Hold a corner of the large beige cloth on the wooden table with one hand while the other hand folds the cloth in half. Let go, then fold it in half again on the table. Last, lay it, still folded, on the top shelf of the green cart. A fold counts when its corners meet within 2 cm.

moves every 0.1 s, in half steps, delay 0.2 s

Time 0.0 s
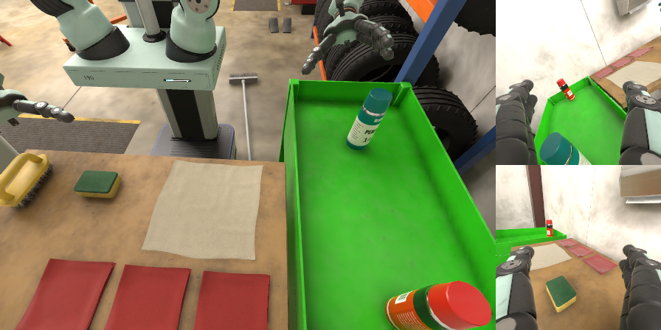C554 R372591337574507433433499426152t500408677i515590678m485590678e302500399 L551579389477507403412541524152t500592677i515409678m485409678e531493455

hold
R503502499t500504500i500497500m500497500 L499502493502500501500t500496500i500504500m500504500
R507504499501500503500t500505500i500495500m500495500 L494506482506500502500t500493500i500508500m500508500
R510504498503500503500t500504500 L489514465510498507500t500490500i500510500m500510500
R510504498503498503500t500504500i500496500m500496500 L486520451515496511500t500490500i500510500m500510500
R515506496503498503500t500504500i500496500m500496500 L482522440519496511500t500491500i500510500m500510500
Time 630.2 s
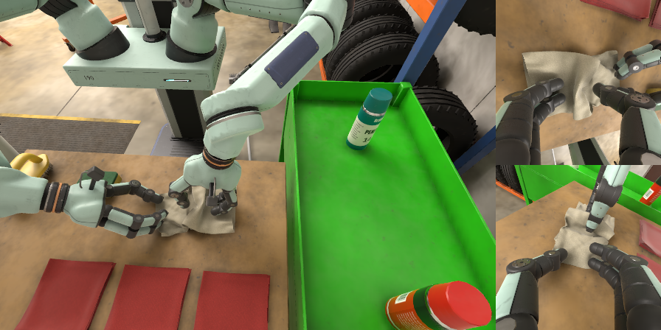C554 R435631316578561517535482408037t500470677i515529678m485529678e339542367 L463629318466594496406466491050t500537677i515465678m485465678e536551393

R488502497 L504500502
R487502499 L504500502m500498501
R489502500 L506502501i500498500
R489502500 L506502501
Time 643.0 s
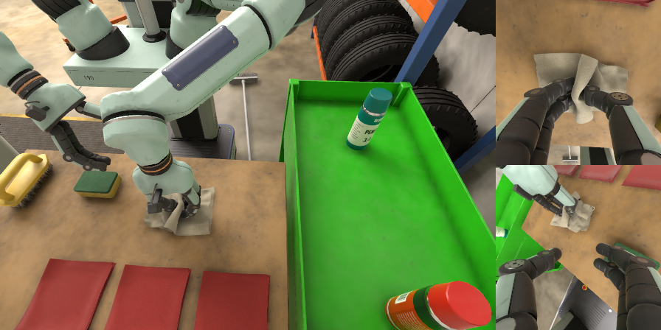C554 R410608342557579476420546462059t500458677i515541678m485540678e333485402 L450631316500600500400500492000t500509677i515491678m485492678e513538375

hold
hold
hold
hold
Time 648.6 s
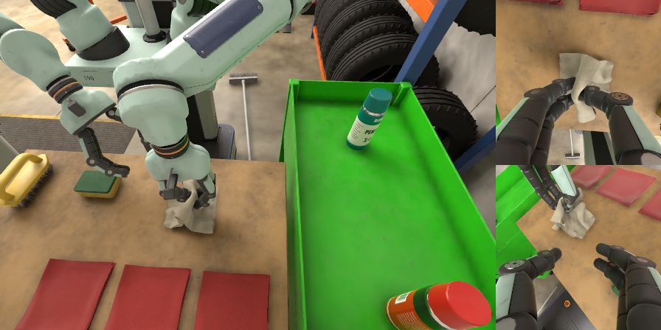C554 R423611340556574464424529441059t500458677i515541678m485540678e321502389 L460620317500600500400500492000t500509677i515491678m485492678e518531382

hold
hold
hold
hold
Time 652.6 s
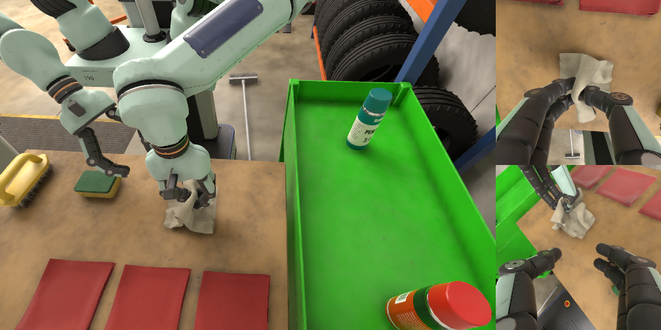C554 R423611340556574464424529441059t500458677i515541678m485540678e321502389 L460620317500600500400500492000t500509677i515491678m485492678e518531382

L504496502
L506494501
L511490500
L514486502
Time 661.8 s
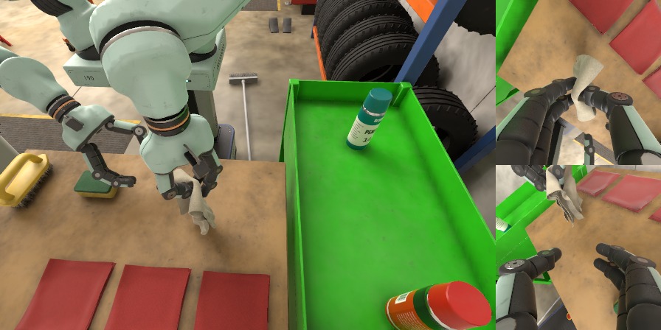C554 R425615336569564466433538436059t500458677i515541678m485540678e307521382 L465603313500600500424500435000t500509677i515492678m485492678e512515386

hold
hold
hold
hold
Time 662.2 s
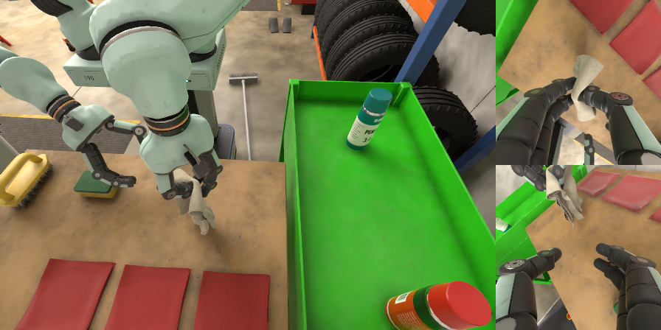C554 R425615336569564466433538436059t500458677i515541678m485540678e307521382 L465603313500600500424500435000t500509677i515492678m485492678e512515386

hold
hold
hold
hold
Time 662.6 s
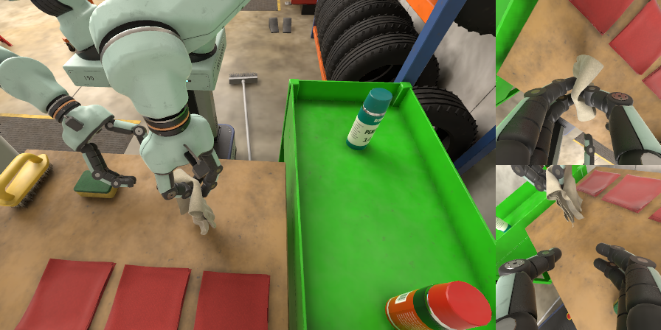C554 R425615336569564466433538436059t500458677i515541678m485540678e307521382 L465603313500600500424500435000t500509677i515492678m485492678e512515386

hold
hold
hold
hold
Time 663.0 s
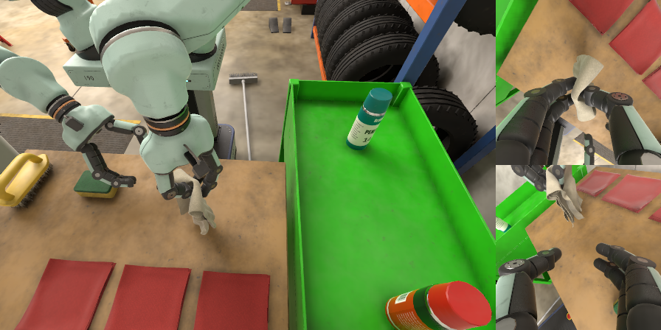C554 R425615336569564466433538436059t500458677i515541678m485540678e307521382 L465603313500600500424500435000t500509677i515492678m485492678e512515386

hold
R500498500503504499500 L498500499500498500500
R497498501508508497500 L495500496500496500500
R496500500513514495500 L493498495500496500500
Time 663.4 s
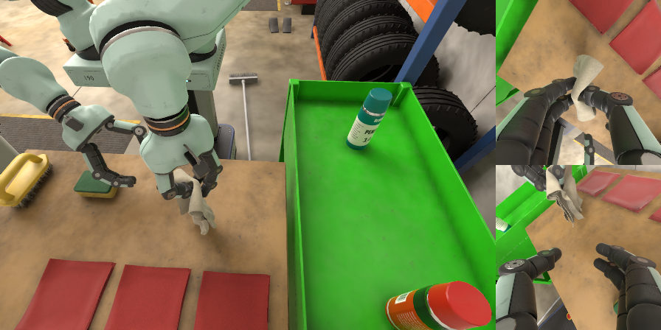C554 R425615336568564466433538436059t500458677i515541678m485540678e307521382 L465603313500600500424500435000t500509677i515492678m485492678e512515386

R496498500518520494500 L493498495500494500500
R495498502522522494500 L492498494500492500500
R493498501523524492500 L490498493500490500500
R494498499523524492500 L488498493500488500500
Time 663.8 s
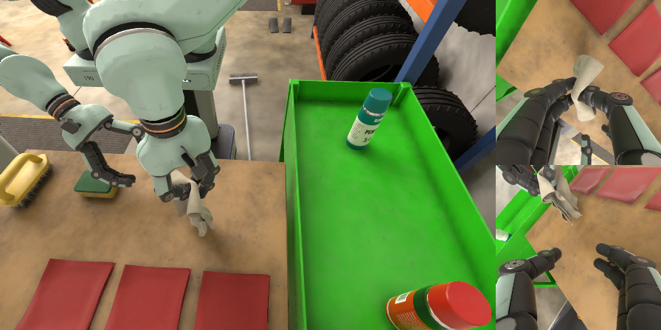C554 R424615336567566465428546449059t500458677i515541678m485540678e306521382 L464603312500600500427500432000t500509677i515492678m485492678e511515385

R494498499523524492500 L484498491500488500500
R494496499523524492500 L485498489500488500500
R493498501523524492500 L487498490500486500500
R493498501523524492500 L487498490500486500500
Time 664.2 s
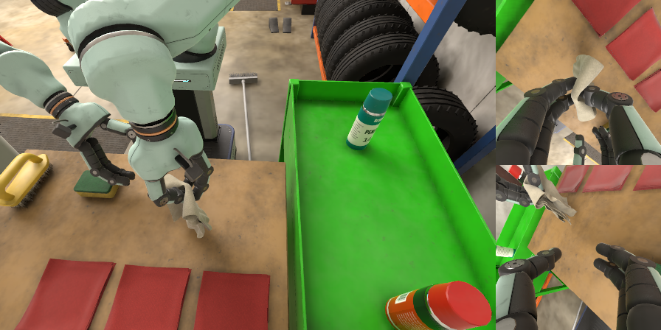C554 R423615336565568465424556468059t500458677i515541678m485540678e307520383 L461602310500600500432500427000t500509677i515492678m485492678e508515383

R495498502523524492500 L485498489498486499500
R494498499523524492500 L487498490498488499500
R494498499523524492500 L487498490499488502500
R493498501523524492500 L486498492499488502500
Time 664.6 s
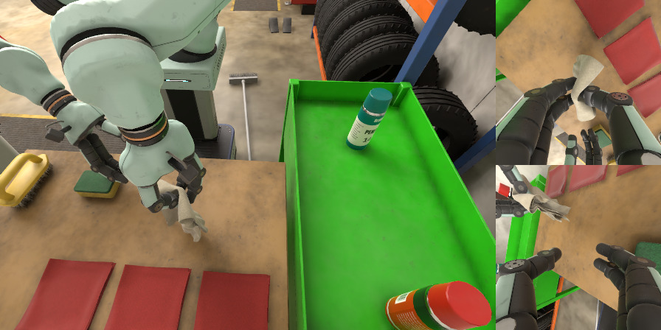C554 R421614336562570465424564492059t500458677i515541678m485540678e307518384 L459602308500600500440500420000t500509677i515492678m485492678e505515381

R495498502523524492500 L486498492500488500500
R493498501523524492500 L490498493500490500500
R494498499520522493500e503492503 L493500495500494500500
R496498500515516496500 L495500496500496500500
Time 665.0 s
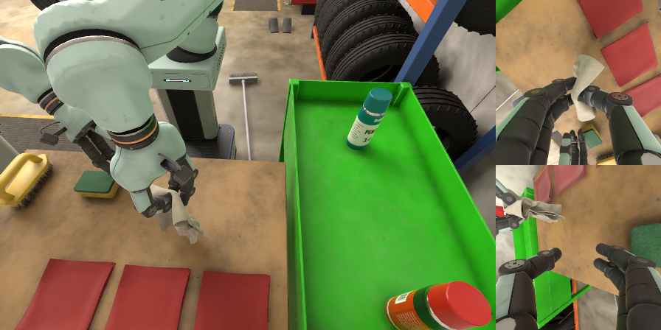C554 R420614336560573467429568520059t500458677i515541678m485540678e308516385 L455602306500600500448500415000t500509677i515492678m485492678e502515380

R497498501510510498500 L495498496500496500500
R498500499505506498500 L496498498
R500500500503502499500
hold
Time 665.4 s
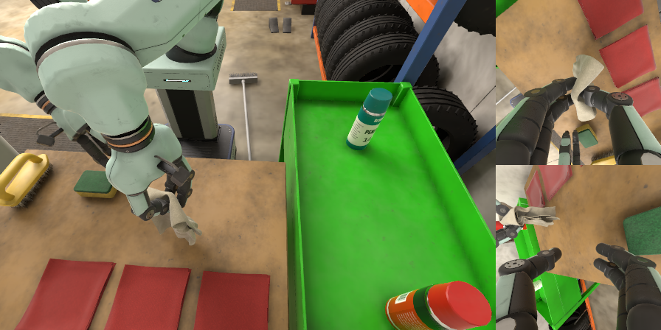C554 R419614336559574468434567534059t500458677i515541678m485540678e308514385 L454601305500600500451500413000t500509677i515492678m485492678e501515379

hold
hold
hold
hold
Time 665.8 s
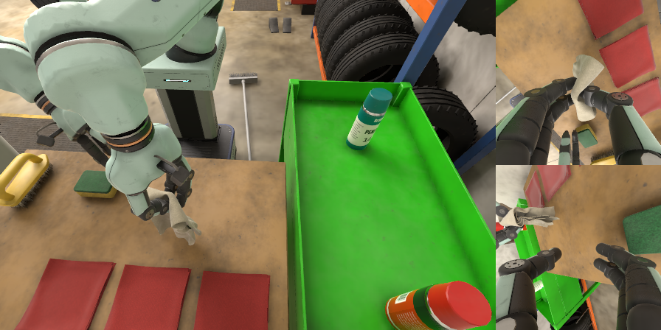C554 R419614336559574468435567535059t500458677i515541678m485540678e308514385 L454601305500600500451500413000t500509677i515492678m485492678e501515379

hold
hold
hold
hold
